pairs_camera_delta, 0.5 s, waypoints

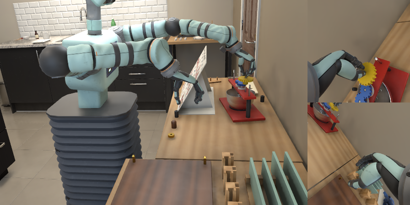R 112 -6 963, 7 93 37, 100 -9 3, 46, tips 12 10 105, 20 68 106, 5 69 105. L 424 -132 1335, 7 93 37, -92 -9 39, 3, tips 13 -31 104, 20 -45 105, 5 -48 105. Base. Camera 605, -7 -93 -36

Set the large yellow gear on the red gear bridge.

R: position x=+0 y=+0 z=+0 rotation rx=+0.1 ry=+0.0 rz=+0.0 grip=+1 thumb thumb_x=+0 thumb_y=+0 thumb_z=+0 index index_x=+0 index_y=+0 index_z=+0 middle middle_x=+0 middle_y=-1 middle_z=+0 | L: position x=+2 y=+6 z=+3 rotation rx=+0.1 ry=+0.1 rz=-0.3 grip=-3 thumb thumb_x=+1 thumb_y=-10 thumb_z=-4 index index_x=+0 index_y=+4 index_z=-2 middle middle_x=+0 middle_y=+5 middle_z=-3 | base forward=+0 left=+0 turn_left=+0.0
